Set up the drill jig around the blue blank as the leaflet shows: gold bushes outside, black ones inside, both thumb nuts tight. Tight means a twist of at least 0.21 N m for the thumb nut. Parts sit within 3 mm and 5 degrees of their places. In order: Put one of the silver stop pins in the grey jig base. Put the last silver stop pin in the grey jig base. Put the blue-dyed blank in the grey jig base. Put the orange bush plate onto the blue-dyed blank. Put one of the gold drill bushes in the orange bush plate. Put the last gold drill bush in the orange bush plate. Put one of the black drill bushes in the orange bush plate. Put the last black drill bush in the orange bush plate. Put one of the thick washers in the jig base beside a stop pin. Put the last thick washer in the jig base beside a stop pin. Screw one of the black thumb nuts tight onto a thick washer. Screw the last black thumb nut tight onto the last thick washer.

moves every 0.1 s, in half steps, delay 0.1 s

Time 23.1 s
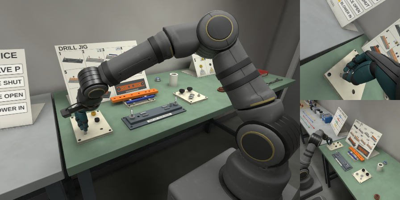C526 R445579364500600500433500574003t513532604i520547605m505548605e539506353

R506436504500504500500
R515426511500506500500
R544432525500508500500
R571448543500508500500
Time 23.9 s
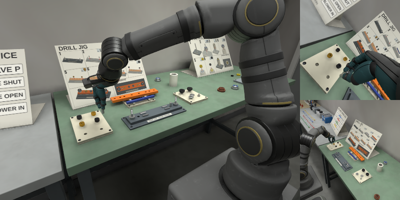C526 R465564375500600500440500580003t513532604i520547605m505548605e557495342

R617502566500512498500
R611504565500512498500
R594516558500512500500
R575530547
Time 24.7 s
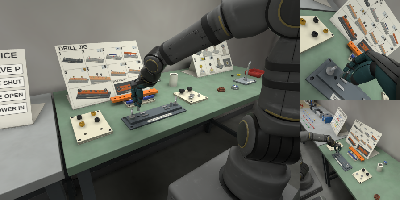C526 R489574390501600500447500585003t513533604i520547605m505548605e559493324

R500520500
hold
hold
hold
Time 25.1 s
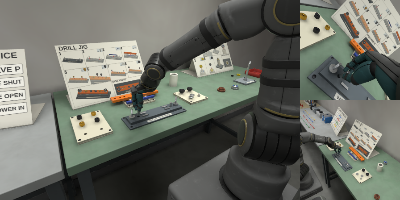C526 R489576390501600500447500585003t513533604i520547605m505548605e560492326

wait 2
R500504502
R498508504
R498510504
R498510502
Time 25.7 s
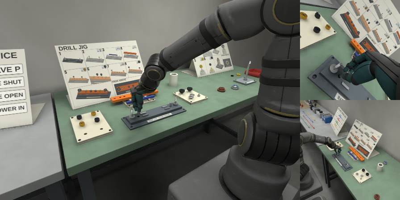C526 R489577390501600500447500585003t513533604i520547605m505548605e561493329

R500508500
R500508500
R502508502
R502508502
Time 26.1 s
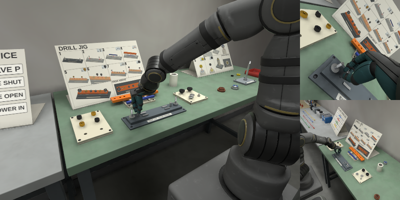C526 R489579390501600500447500585003t513533604i520547605m505548605e561493331

R500506502
hold
hold
hold
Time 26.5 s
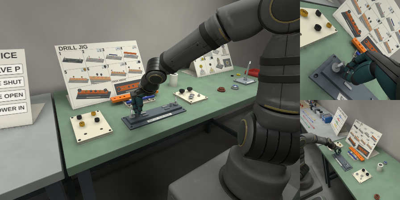C526 R489580390501600500447500585003t513533604i520547605m505548605e562493333

hold
R502502502
R502506502
R502508500
R500508500t500505499m500497499
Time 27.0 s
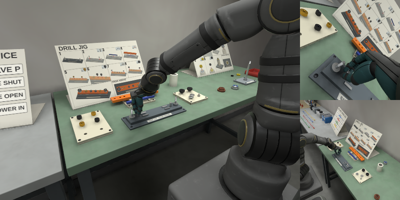C526 R489580390501600500447500585003t513533604i520547605m505548605e562493333

hold
hold
hold
hold
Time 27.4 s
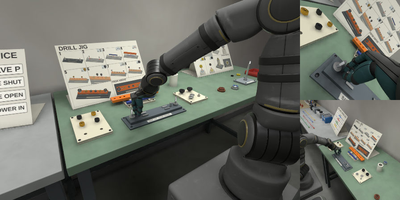C526 R489581390501600500447500585003t513532604i520547605m505548605e562493334

hold
hold
R500502502
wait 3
R500500502t500505498i500498499
R500498502t500502500i500499500m500499500
Rt500499500i500501500m500501500
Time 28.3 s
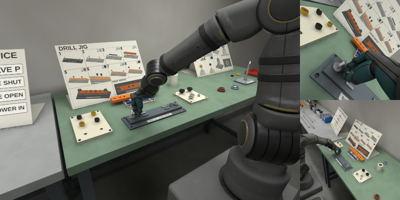C526 R489581390501600500447500585003t513531604i520547605m505548605e562493335

R502496502t500499500i500502500m500502500
R502486502t500498500i500502500m500502500
R502474502t500498500i500503500m500503500
R500456502t500494500i500506500m500506500
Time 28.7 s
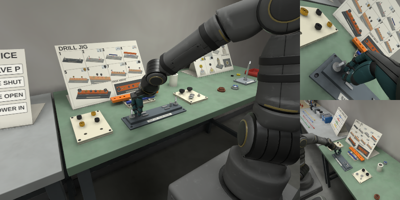C526 R489580390501600500447500585007t513530605i520549605m505550605e562493331

R501444508t500489500i500511500m500511500
R500442532t500487500i500513500m500513500
R500450560m500509500
R502466594
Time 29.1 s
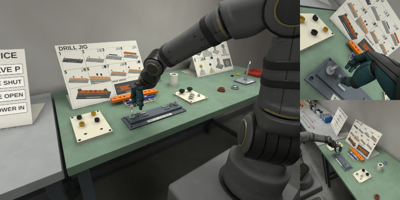C526 R489571392501600500447500585030t513518605i520561605m505562605e560492327

R502482614498500502500
R502496626
R502504626t500499500
R502516616
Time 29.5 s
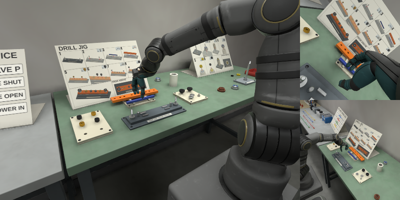C526 R489568414500600499447501585036t512515605i520564605m505564605e566497350

R503528600
R503542570
R501550542
R499546518
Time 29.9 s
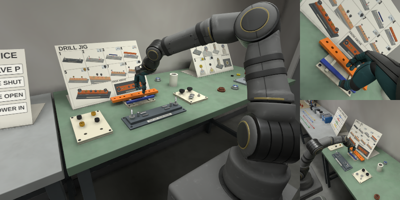C526 R489573427500600499447501585037t512515605i520564605m505564605e565504362

R500536506
hold
R500508500
R500502500
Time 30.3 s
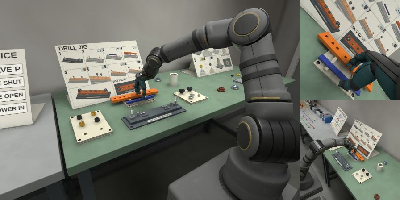C526 R489579428500600499447500585037t512515605i520564605m505564605e564505363

hold
hold
R500512500500502498500t500506500i500495500m500496500
R498522502
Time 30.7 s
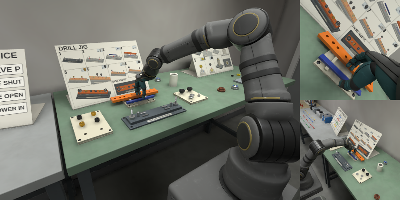C526 R489579428500600500447500585035t512516605i520563605m505563605e564505363

R498528502i500495500m500496500
R500524502t500505500i500495500m500496500
R500514500t500505500i500495500m500496500
Rt500505500i500495500m500496501
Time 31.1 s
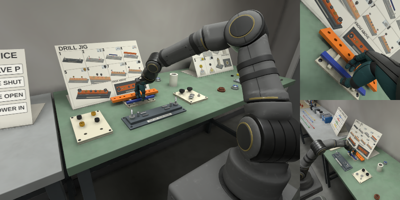C526 R489583428500600500448501585022t513522605i520556605m505557605e562506364

Rt500505500i500495500m500496501
Rt500505500i500495500m500496500
Rt500505500i500495500m500494500
Ri500495500m500494500
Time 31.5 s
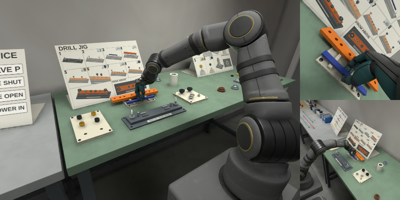C526 R489584428501600499448501585012t513527605i520551606m505552605e562506364

Rt500500499i500499500m500495500
Rt500504499i500498499m500499499
Rt501510497i499495498m500497498
Rt502517495i499493498m499495497
Rt502519493i498491497m499493496
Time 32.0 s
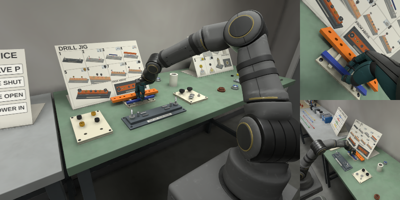C526 R489584429501600499448501585008t513529605i520549606m505550605e562506364

hold
R500490500m500492497
R500480500t502517494
R502464500
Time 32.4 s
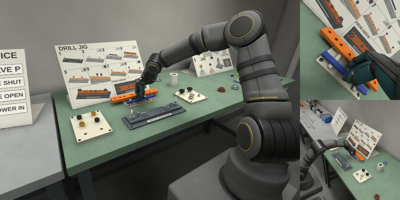C526 R489582428501600499448501585008t513529605i520549606m506550605e563505364

R504456496
R513452479
R527454458
R541466431e529454422
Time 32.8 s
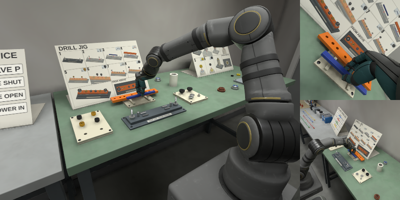C526 R491575426500600500448501585008t513529605i520549606m506550606e565502359

R552482414e524452402
R551496420
R540500437
R531500450
